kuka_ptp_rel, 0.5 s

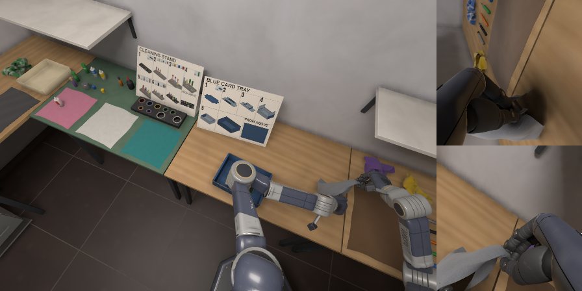R joints 32 62 -51 101 36 -94 39, 564 -144 215, 10 10 -99, 100 1 10, 0, tips 15 43 123, 21 57 126, 4 54 125, -12 50 122, -27 53 110. L joints 20 82 -97 101 49 -47 -12, 490 -73 114, 61 4 -79, 4 100 9, 0, tips 15 -45 125, 20 -52 126, 4 -47 126, -13 -47 122, -28 -49 110. Torso joints 500. Base. Camera 61 334 1004, 48 15 -86, 37 -93 5

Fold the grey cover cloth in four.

R: PTP_REL {A1 0.04, A2 -0.01, A3 0.01, A4 0.05, A5 0.01, A6 -0.02, A7 -0.01}
L: SET_index({index_x -0.8, index_y 0.0, index_z -0.9})
